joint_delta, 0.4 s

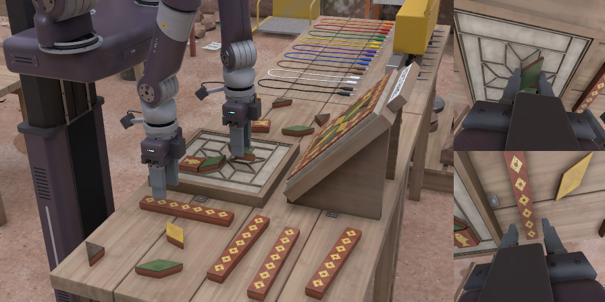R joints 9 49 29 122 -1 -20 -9, 277 -222 65, -1 1 -100, 2 -100 -1, 47. L joints -34 55 15 101 -3 8 38, 367 -18 76, 1 0 -100, 1 -100 0, 33. Torso joints 850. Base. Camera 847 -1184 711, -36 81 -45, 92 39 -3

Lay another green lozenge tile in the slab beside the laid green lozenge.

R492525488463499524509500 L500514498486497510503490 B500500500
